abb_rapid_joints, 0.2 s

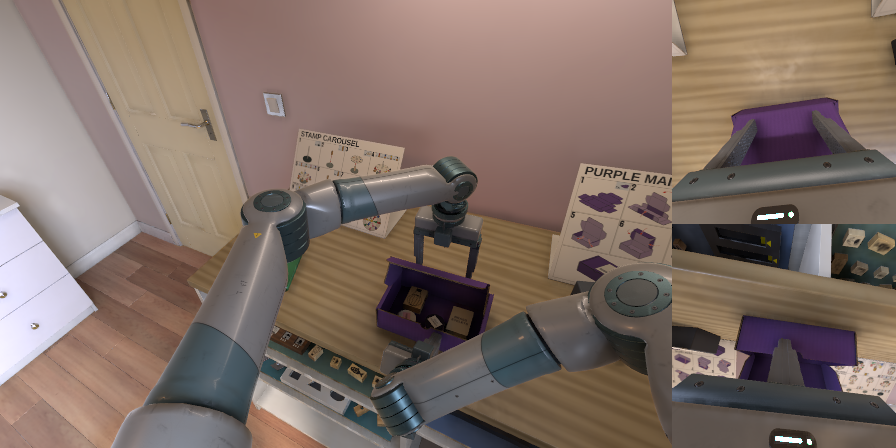R joints 91 -14 -125 104 -144 94 136, 597 131 57, 85 -4 -53, 5 100 0, 0. L joints 90 24 -94 72 88 -83 46, 747 153 121, 7 0 -100, -5 -100 0, 103. Torso joints 748. Base. Camera 128 67 755, 68 39 -62, 43 -90 -10
T_ROB_R: MoveAbsJ [91.2,-13.7,-125.5,103.7,-144.2,94.1,136.2], vmax, fine, tool0;
T_ROB_R: g_MoveTo 0.0;
T_ROB_L: MoveAbsJ [90.2,23.7,-93.9,72.2,88.3,-83.4,45.7], vmax, fine, tool0;
T_ROB_L: g_MoveTo 103.4;
Set_torso [747.6];
Set_base [0.0,0.0,0.0];

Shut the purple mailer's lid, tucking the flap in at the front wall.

T_ROB_R: MoveAbsJ [91.7,-12.9,-126.0,101.4,-144.6,91.2,134.9], vmax, fine, tool0;
T_ROB_R: g_MoveTo 0.3;
T_ROB_L: MoveAbsJ [90.1,23.2,-93.9,71.0,88.3,-83.5,44.8], vmax, fine, tool0;
Set_torso [748.5];
Set_base [0.0,0.1,0.0];
